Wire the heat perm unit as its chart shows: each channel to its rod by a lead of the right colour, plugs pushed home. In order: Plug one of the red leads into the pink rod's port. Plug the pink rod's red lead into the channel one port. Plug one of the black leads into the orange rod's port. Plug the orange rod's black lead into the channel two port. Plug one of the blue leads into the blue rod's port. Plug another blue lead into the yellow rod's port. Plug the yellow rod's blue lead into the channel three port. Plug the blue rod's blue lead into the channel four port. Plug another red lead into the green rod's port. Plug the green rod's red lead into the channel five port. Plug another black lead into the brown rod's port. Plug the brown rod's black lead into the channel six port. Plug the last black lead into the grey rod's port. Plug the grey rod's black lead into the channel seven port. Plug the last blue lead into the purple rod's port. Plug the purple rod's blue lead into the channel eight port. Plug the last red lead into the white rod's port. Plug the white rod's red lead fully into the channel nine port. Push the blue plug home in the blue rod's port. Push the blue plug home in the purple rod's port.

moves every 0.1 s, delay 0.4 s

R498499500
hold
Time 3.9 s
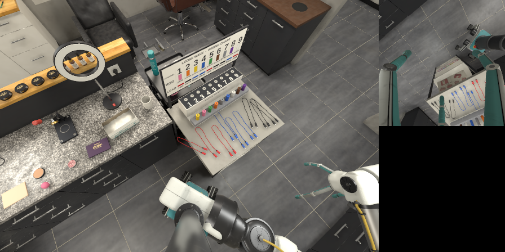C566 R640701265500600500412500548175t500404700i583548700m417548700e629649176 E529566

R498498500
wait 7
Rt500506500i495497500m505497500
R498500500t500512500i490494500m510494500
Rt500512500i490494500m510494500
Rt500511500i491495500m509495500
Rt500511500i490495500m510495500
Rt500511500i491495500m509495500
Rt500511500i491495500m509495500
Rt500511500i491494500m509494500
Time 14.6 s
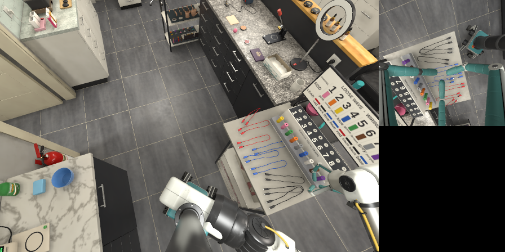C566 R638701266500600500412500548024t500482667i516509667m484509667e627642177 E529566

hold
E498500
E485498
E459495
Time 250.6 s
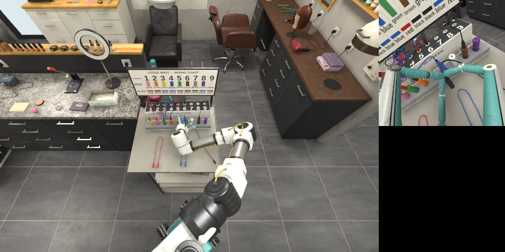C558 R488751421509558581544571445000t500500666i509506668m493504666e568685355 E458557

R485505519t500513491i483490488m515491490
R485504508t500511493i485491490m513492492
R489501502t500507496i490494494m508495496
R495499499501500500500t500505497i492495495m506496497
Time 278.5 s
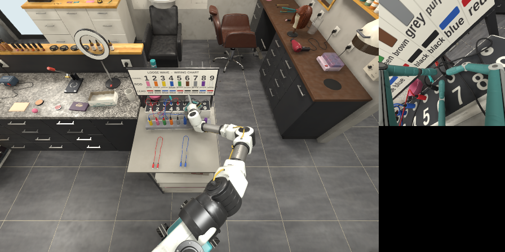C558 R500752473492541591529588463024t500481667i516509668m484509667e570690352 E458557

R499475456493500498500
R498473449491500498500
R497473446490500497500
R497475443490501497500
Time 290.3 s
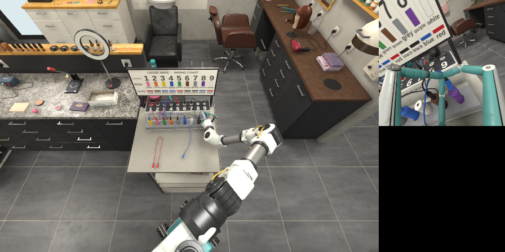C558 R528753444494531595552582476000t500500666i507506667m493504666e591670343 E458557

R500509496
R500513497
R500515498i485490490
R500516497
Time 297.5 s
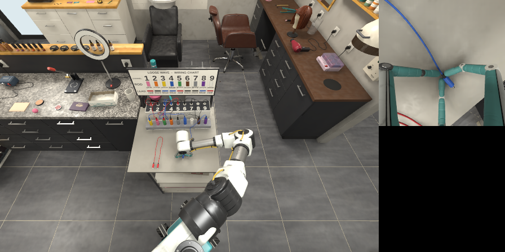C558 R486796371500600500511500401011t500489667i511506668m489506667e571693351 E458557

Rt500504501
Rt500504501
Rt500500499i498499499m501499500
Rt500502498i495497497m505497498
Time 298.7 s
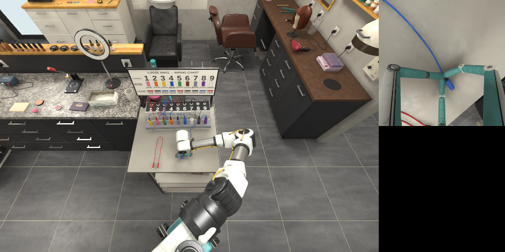C558 R486793371500600501511501401000t500500665i508506666m493504665e572692351 E458557

R531459535522494500500i489492494
R530459536521494500500
R529459536520495499500
R526458538519496499500
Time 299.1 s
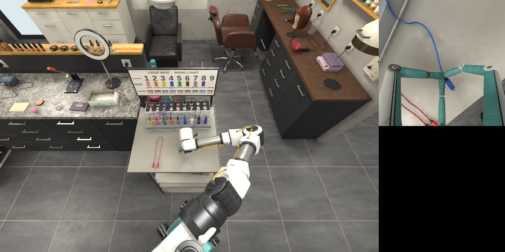C558 R494779380499598518515518403000t500501666i508506666m493504665e580682350 E458557

R524459539518496499500
R522459541517496499500
R520459542516496499500
R519460543515497499500
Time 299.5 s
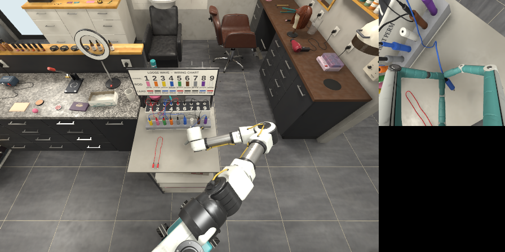C558 R504765395497591541522541411000t500501666i508506666m493505666e589668346 E458557

R517462545515497499500
R515467549515497499500
R513474553515497498500
R510483556515497498500
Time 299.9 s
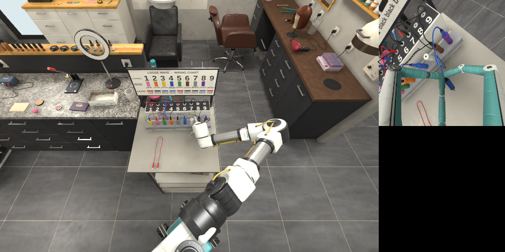C558 R511751410496581558526557422000t500501666i508506666m493505666e594657342 E458557

R508491558514498498500
R505497559514498498500
R504501560514498498500t500510493i487491492m511493493
R503503559514498498500t500511492i486490491m512493492
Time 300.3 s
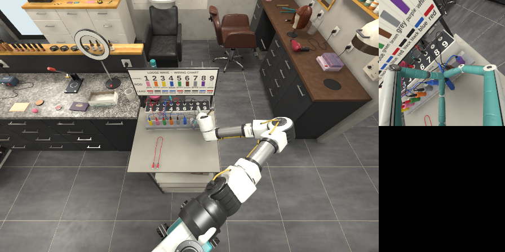C557 R517739428495570571530569434000t500501666i508506666m493505666e596652340 E458557

R502505559514498498500t500513492i484489490m514492491
R501507557513498499500
R499509554512498499500t500512492e474538514
R495514544509498499500
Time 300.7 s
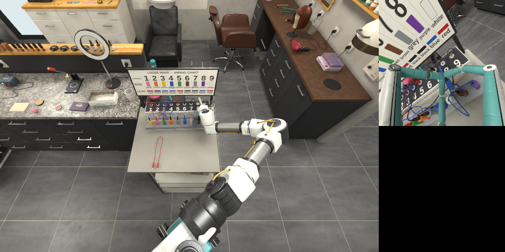C558 R519737449495558581533578446000t500501666i508506666m493504665e593660343 E458557

R490519532506499499500t500512492
R487520519
R488518510502500500500t500510494i487490492m511493493
R492510504t500508495i489492494m509494495
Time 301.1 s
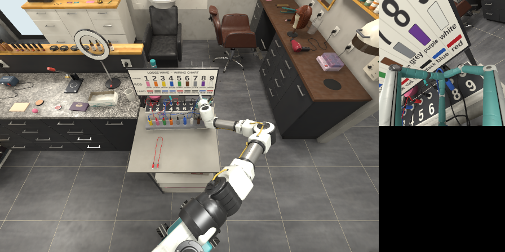C558 R520739470494546589536584459000t500502665i507506666m494504665e586673347 E458557

hold
hold
hold
hold
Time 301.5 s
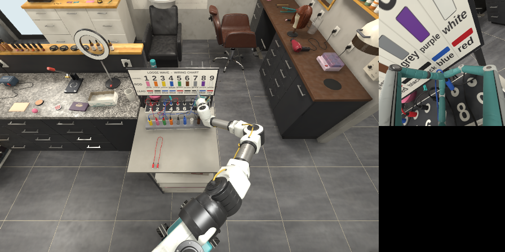C558 R516745480493541591537586464000t500502666i507506666m494504665e578682350 E458557

hold
R500497498
hold
hold
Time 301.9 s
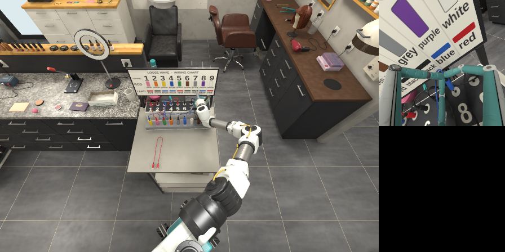C558 R515747480493541591537586464000t500501666i508506667m494504666e576684350 E458557

hold
R500501498
R500504497
R499506498
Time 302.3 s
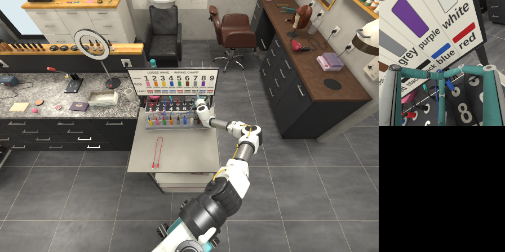C558 R515746480493541591537586464000t500501666i508506667m494504666e577684350 E458557

R499505499
R498505501
R498506501
R497506501
R497506501
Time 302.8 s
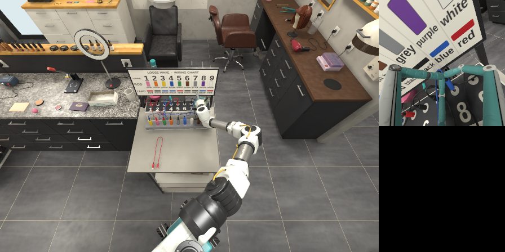C558 R515748480493541591537586464000t500501666i508506667m494504666e576685350 E458557

R498503498500500501500
R497501495500501502500t500510494i488491492m510494494
R498500493t500511493i486491491m511494492
R497499492500501503500t500512492i485490490m513493491
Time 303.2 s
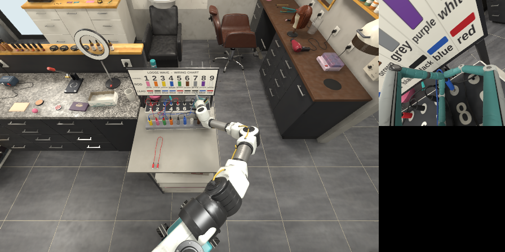C558 R515751481493541591537586464000t500501666i508506667m494504666e575687351 E458557

R498499492500501503500t500513491i484489489m514492490
R498499491500501503500
R498500492500501503500
R498500492500501503500m514492491
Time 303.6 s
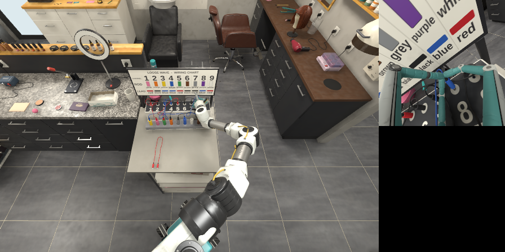C558 R514751481493541591535586464000t500501666i508506667m494504666e574687351 E458557

R497500492500501503500
R498501492500501502500
R498505494500501502500
R499509495
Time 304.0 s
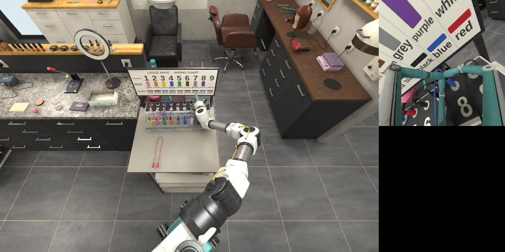C558 R513751479493541591532588463000t500501666i508505667m494504666e575687350 E458557

R499514497
R499517497
R500517498
R500516497
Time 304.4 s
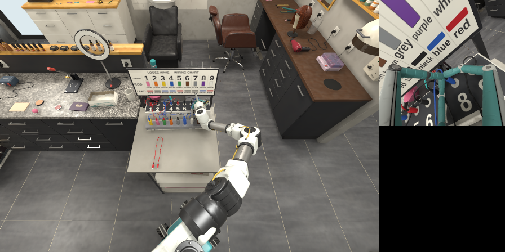C558 R513751477493540591529588463000t500501666i508505667m494504666e576687350 E458557

R500514497
R499513496
R499510497
R498507498
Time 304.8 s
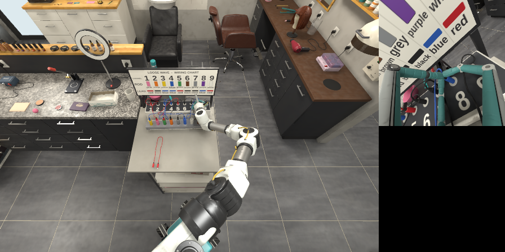C557 R514753478493540591528588463000t500499666i508503667m494502666e575689351 E458557

R498504499
R497502499
R498501499
hold
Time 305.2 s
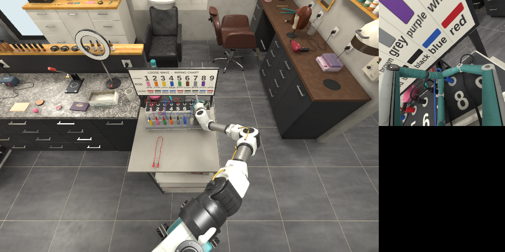C557 R514753479493541591528588463000t500499666i508503667m494501666e576689352 E458557

R498502498
hold
hold
R499500498t500512493i486493491m512495492
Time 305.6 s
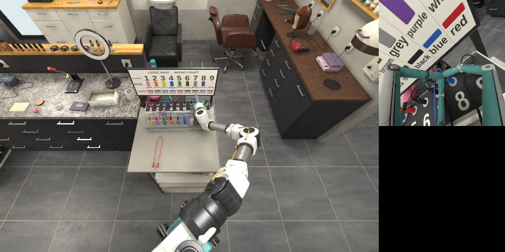C557 R514753478493541591529588462000t500499666i507503666m494502666e576688351 E458557

R500499498t500500498i495498496m503499497
R500498498t500487501i505503500m494505501
R500498497t500482502i508505501m491507502
R500497495t500482503i508507501m490508503
R501497492t500492501i505504501m492505502
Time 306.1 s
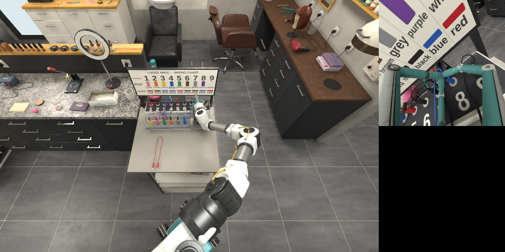C557 R513753477493541591529588463000t500500666i508504667m494502666e575688350 E458557

R500497489i501501500m495504501
R501497487t500499501
R505497486t500501500m498502501
R510495487t500502500m499501501
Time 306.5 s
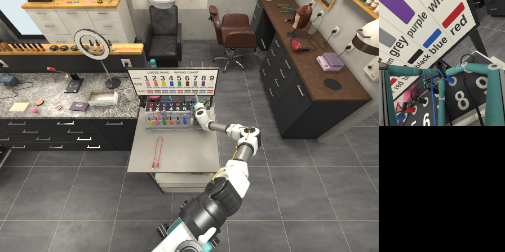C558 R514753476493541591528588463024t500481667i516509667m485508667e576687349 E458557

R515490488m500501501
R517484488
R515475489m502499499
R509466488m502498499
